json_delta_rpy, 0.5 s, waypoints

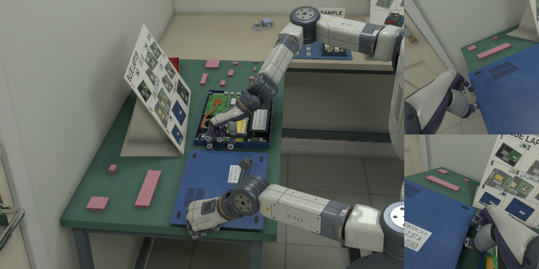R 616 -3 18, 9 34 -94, 100 1 9, 16, tips 14 25 124, 15 69 125, 6 43 74, -10 40 66, -22 39 60. L 610 350 18, 8 -34 -94, -100 -2 -8, 17, tips 14 -25 124, 15 -69 125, 6 -43 74, -10 -40 66, -21 -39 59. Base. Camera 424 1387 929, 15 -84 -52, -99 -15 -4

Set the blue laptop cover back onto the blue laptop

{"right": {"position": {"x": -1.1, "y": 3.0, "z": 21.9}, "rotation": {"roll": 0.2, "pitch": 0.0, "yaw": 0.2}, "thumb": {"thumb_x": 0.9, "thumb_y": -0.3, "thumb_z": 0.4}, "index": {"index_x": 0.4, "index_y": 0.0, "index_z": 0.0}, "middle": {"middle_x": -0.5, "middle_y": 0.0, "middle_z": 0.0}, "ring": {"ring_x": -0.1, "ring_y": 0.0, "ring_z": 0.1}, "little": {"little_x": 0.8, "little_y": 0.2, "little_z": -0.5}}, "left": {"position": {"x": 0.5, "y": -3.6, "z": 22.1}, "rotation": {"roll": -0.2, "pitch": -0.1, "yaw": -0.2}, "thumb": {"thumb_x": 0.9, "thumb_y": 0.0, "thumb_z": 0.0}, "index": {"index_x": 0.4, "index_y": 0.1, "index_z": 0.0}, "middle": {"middle_x": -0.1, "middle_y": -0.1, "middle_z": -0.7}, "ring": {"ring_x": 0.0, "ring_y": 0.0, "ring_z": 0.2}, "little": {"little_x": -0.3, "little_y": 0.0, "little_z": -0.4}}}
